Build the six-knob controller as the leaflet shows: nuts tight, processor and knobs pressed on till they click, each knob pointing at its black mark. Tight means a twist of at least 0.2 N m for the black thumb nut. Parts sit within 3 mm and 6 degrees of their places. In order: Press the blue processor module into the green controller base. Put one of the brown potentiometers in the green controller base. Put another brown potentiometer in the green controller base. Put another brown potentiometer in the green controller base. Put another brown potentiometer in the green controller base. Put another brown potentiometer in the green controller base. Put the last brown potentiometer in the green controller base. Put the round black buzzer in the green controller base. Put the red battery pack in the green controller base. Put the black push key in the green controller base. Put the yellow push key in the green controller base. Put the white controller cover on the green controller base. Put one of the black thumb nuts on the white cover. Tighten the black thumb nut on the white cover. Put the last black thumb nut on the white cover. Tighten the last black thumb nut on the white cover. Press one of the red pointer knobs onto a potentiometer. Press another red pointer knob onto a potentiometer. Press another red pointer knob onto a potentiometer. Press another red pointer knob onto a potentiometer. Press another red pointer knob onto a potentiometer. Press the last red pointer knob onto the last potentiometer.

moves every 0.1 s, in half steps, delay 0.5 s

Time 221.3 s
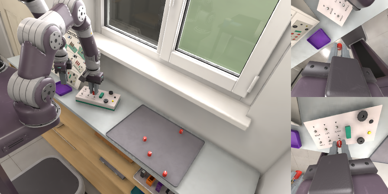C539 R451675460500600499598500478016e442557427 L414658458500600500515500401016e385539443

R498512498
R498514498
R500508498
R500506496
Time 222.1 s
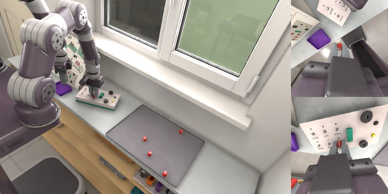C539 R451680461500600500598500478016e442561429 L414658458500600500515500401016e385539443

R498506496500500500506
hold
R500498500
R502478498500504500500 L511502511500508500500
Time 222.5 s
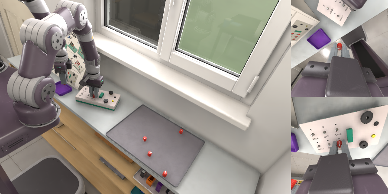C539 R451680461500600500598500478016e443561429 L414658458500600500515500401016e386539443

R506448492500510500500 L536510532500518500500
R527436476500530500500 L563518554500528500500
R559446449500556500500 L582524571502538498500
R582464429500576500500 L580530571502540498500
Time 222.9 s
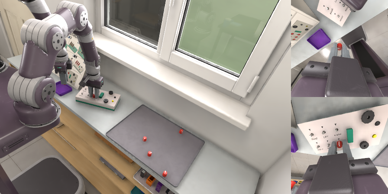C539 R451681460500600500598500478022e443562429 L414658458500600500515500401016e385539443

R593478419498582500500 L561538554502530498500
R593486417498584500500 L534540530502518498500
R593488417498584500500 L513534511
R584488425498576500500 L502522502502502498500
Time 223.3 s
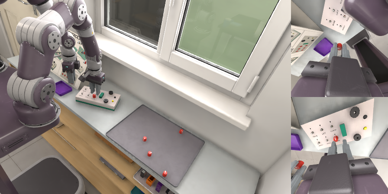C539 R458670455500600501590500457022e445552421 L426661469500600499495499400016e394546450

R574488436498564498500 L498510500
R549492455498544498500 L498504498
R521496477
hold
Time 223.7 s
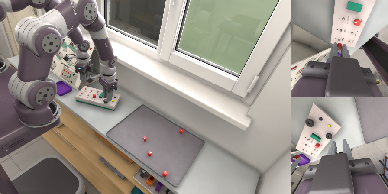C539 R478667438499600501549501413022e457548410 L435670477500600500480500402016e402556456

hold
hold
R498498500500502500500 L498498500
L498500500
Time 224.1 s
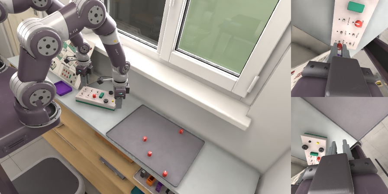C539 R489665429499600501518501402022e463547404 L436671477500600500479500402016e402557456

L498508500500502500500
L496518500
L496520500
L498516500
